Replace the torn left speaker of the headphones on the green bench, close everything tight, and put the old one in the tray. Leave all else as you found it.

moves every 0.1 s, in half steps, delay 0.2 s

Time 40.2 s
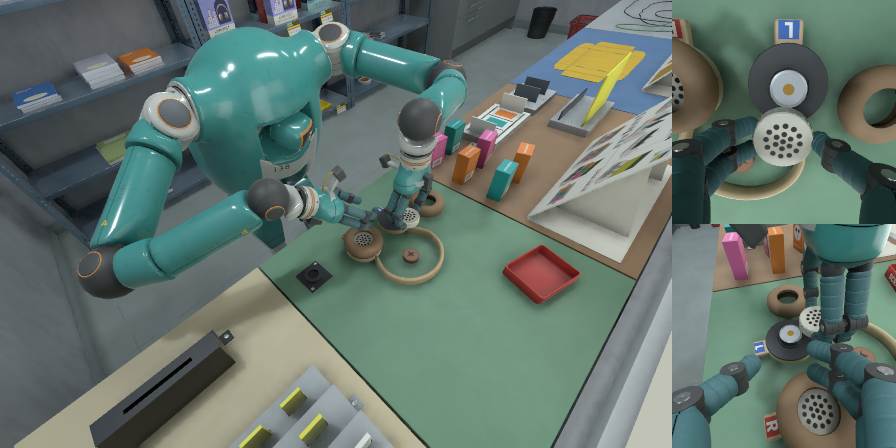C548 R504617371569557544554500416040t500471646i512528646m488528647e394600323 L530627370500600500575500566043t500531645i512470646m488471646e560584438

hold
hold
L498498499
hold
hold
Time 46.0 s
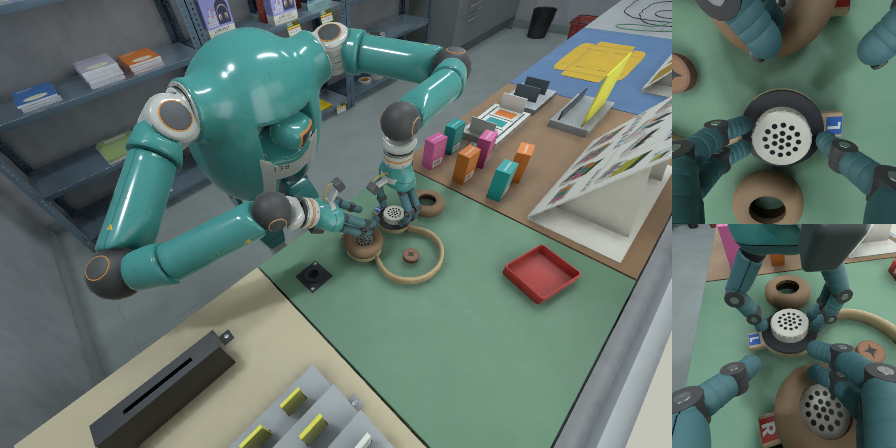C548 R505624372571555543553496416040t500471646i512528646m488528646e392605325 L523632379500600500431500573056t500537645i512464646m488464646e563579442

L502502499500388500500
L502502499499386502500e501498502
L503502497501388502500
L503502497501388502500
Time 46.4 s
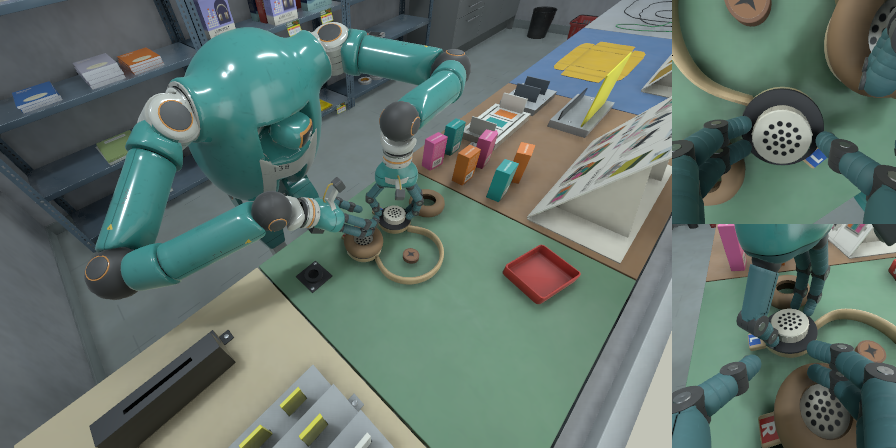C548 R505624372571555543553496416040t500471646i512528646m488528646e392605325 L523632379501600500400500498056t500537645i512464646m488464646e563580442

Rm500514504 L502502499499388502500
L502502499500388500500
L502502499502388501500
L502502499501388502500
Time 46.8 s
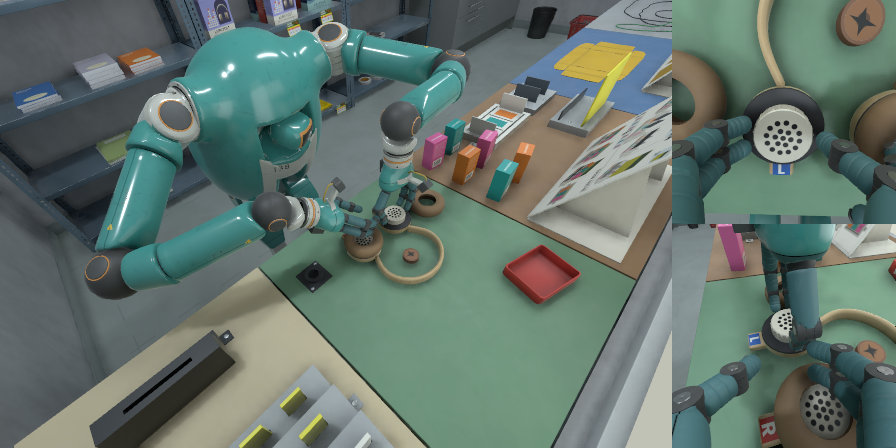C548 R505624372571555543553496416040t500471646i512528646m488528646e392605325 L523632379500600499435500424056t500537645i512464646m488464646e563580442

L503502497501388502500
L503502497502388501500
L502504499500388500500
L502504499499408502500t500492500i500508500m500508500
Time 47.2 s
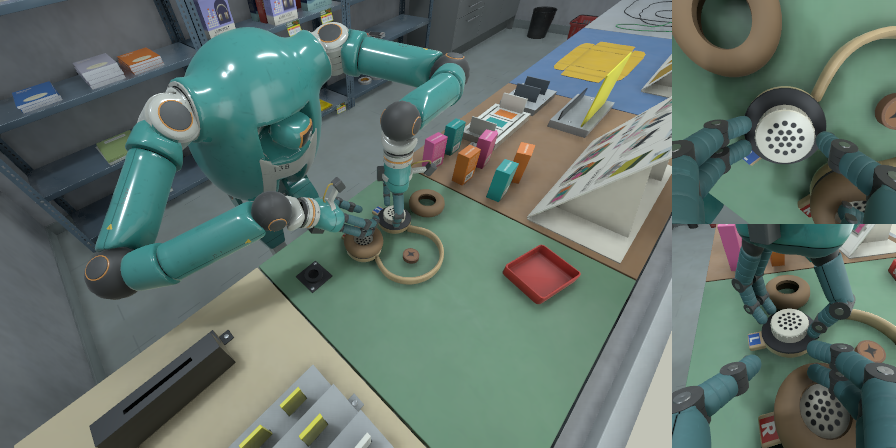C548 R505624372572555543553496416040t500471646i512528646m488528647e392605325 L523632379500600500512500401056t500537645i512464646m488464646e563582442

Rm500514503 L502502499499442502500t500496500i500503500m500503500
L503500497502472501500t500485497i500511498m500511498
Lt500474491i500518495m500518495
Lt500465486i500525492m500524493
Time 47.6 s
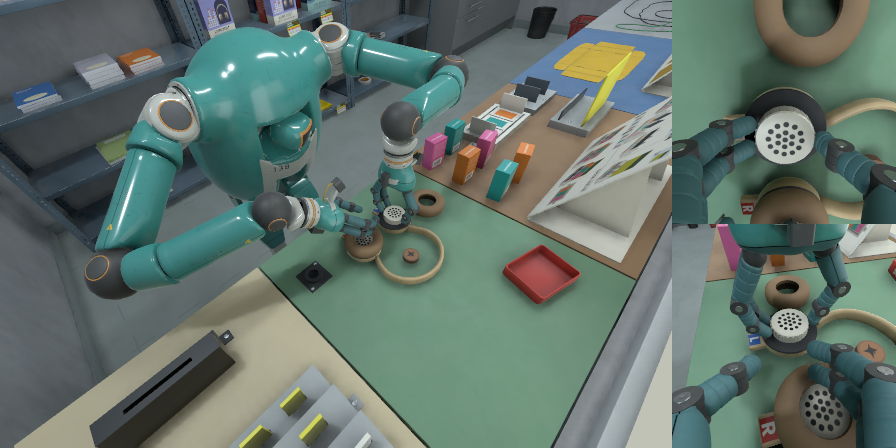C548 R505624372572555543553496416040t500471646i512528646m488528647e392605325 L523632379500600499562499422049t500534645i512468646m488468646e563583442

L500502500500500500500
Lt500464485i500527491m500526492
hold
L500502500500526500500
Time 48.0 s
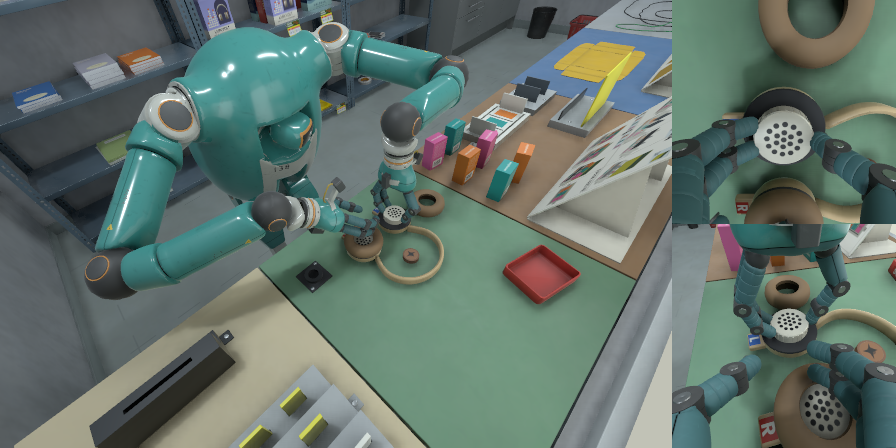C548 R505624371572555543553496416040t500471646i512528646m488528647e392605325 L523633378500600500566500425042t500531644i512471645m488472645e562583442

L500502500500566500500
L500502500500594500500
L500502500500604500500
L500502500500608500500
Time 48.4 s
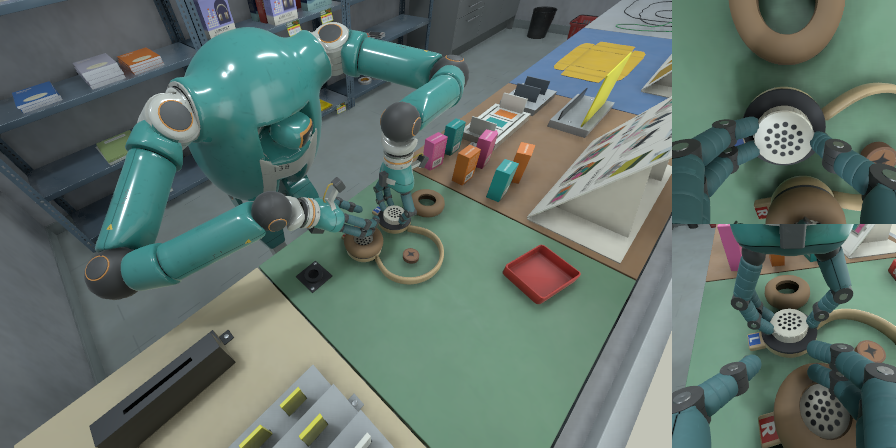C548 R505624371572555543553496416040t500471646i512528646m488528647e392605325 L523633379500600500540500409042t500531644i512471645m488472645e562583442

L502502501500608500500
Rm500513503 L502502501498608499500
L500502500498608499500
L501502498500606500500
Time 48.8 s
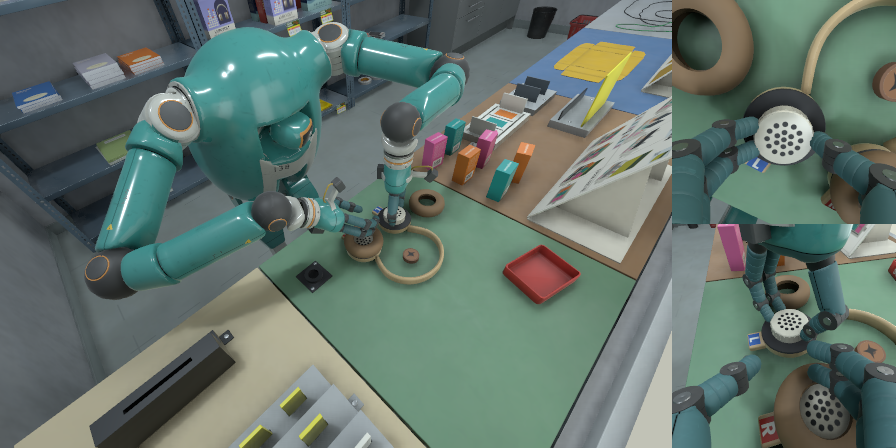C548 R505624372572555543553496416040t500471646i512528646m488529647e392605325 L523633379500600500465500406042t500531644i512471645m488472645e563582442

L501502498500606500500
L501502498500606500500
L502502499498606499500
L501502498498606499500
